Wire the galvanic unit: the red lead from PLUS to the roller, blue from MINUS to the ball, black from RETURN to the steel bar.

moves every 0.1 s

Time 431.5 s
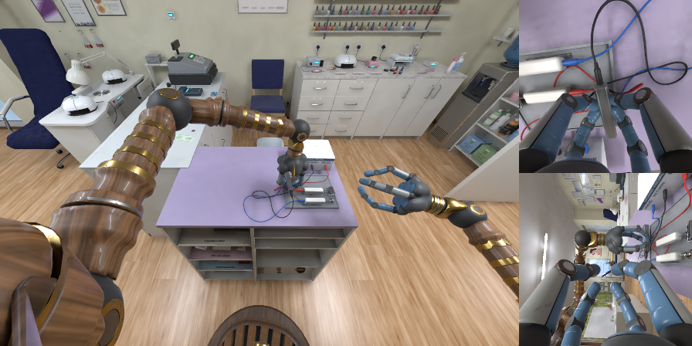C546 R591619357411497545467572439034t500473679i527500679m500527679r473500679e653624220 L533662394499600499421499439022t500522677i517489675m505480676r482510675e437558367

L498511499t501483490i476511485r520487488e504509501
L498507498t501483490
L499503499t501483490m495523486
L499502499t500482490i477511486m495526485r523490486
hold
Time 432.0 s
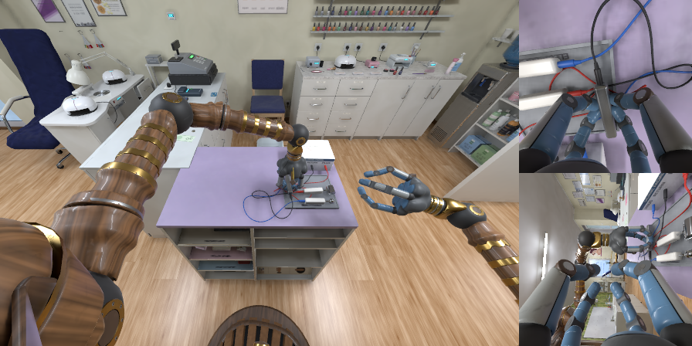C546 R591620357411497545467572439034t500473679i527500679m500527679r473500679e653624220 L533667394500600500421500439022t500522677i517489675m505480676r482510675e438560367

hold
hold
hold
R498499499
hold
hold
L499499499
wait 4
L499499499
hold
hold
hold
L499499499
hold
hold
hold
Li477508486m496525485r523492486
Lt500487493i483508490m496518489r516493490
Lt500498499i498508499m496504498r502493499
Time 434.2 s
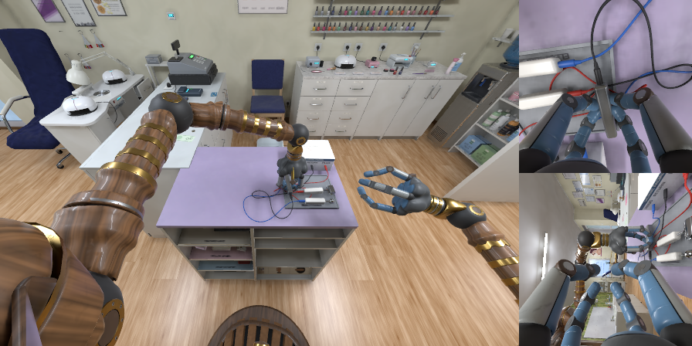C546 R590620357411497545467572439034t500473679i527500679m500527679r473500679e653624220 L533666394500600500421500439023t500522677i517489675m505480676r483511675e438560367

Lt500505501i509508503m496493502r491492503
Lt500506502i511508504m496491503r489492504
Lt500505502i511509504m495491503r489491504
Lt500505501i509507502m496492501r490493502
L498500499500497500500t500509500i512508501m498492500r488492501
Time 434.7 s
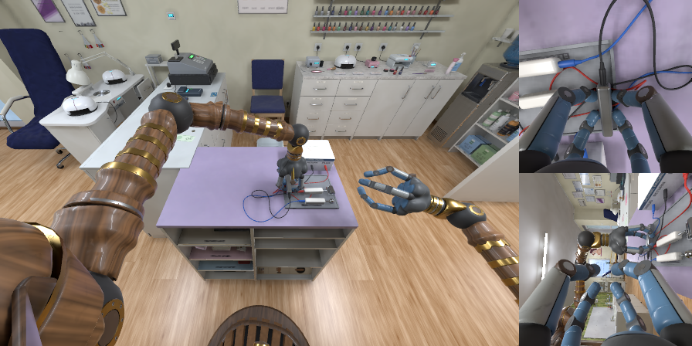C546 R590620357411497545467572439034t500473679i527500679m500527679r473500679e653624220 L533666394500600500421500438042t500530679i531499679m499469679r468501679e438560367

L498501499500494500500t500507500i511507500m500495500r489494500
L499500499500493500500t500503500m501498500r497500500
L499499499500493500500r502503500
L499499499500493500500t500498499i501499500m501502499r503503499
L499499499500494500500t500494497i491496497m500509496r508501496
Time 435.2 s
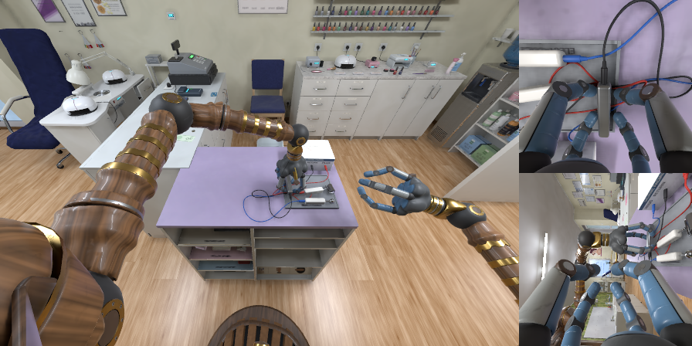C546 R590620357411497545467572439034t500473679i527500679m500527679r473500679e653624220 L532667394499600499430499428049t500534679i539504679m500466679r464500679e438561367

Lt500490496i484496494m500515494r514501494
Lt500489496i482497493m500517493r515500494
Lt500494498i489499496m500510496r509500497
Lt500497499i496501499m499506498r504499499
Lt500498499i499502500m498503499r502498499
